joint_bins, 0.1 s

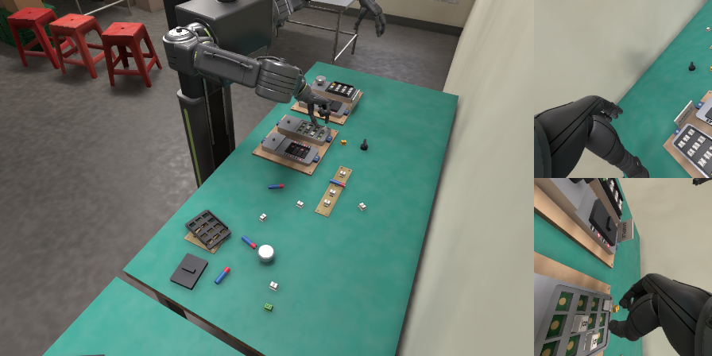R joints 92 -1 -119 121 26 -79 69, 375 103 67, 49 -23 -84, 47 88 3, 15, tips 13 20 104, 13 59 105, 5 37 62, -9 34 56, -18 33 50. L joints -62 64 91 126 89 -82 10, 328 465 264, 0 0 -100, -100 0 0, 81, tips 13 10 103, 18 -89 104, 3 -90 105, -11 -90 102, -24 -88 86. Torso joints 694. Base. Camera 811 -768 763, -43 55 -72, 79 62 0

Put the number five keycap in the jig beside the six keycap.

130 128 123 130 117 132 122 48 128 128 128 128 128 128 128 128 128 128 128 128 128 128 128 128 128 128 128 128 128 128 255 128 128 128 128 128 128 128 128 128 128 128 128 128 128 128 128 128 128 128
